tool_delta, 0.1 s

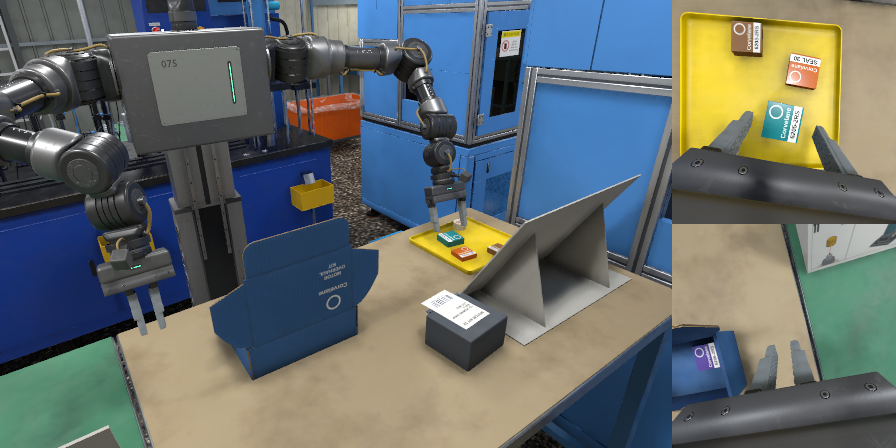R -335 470 615, 16 95 -27, -86 0 -52, 19. L 311 576 1172, 14 93 -35, -93 0 -37, 82. Base. Camera 633, -2 43 90, 100 4 0

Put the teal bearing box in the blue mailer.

R500500500 L491500523499500500500 B500500500
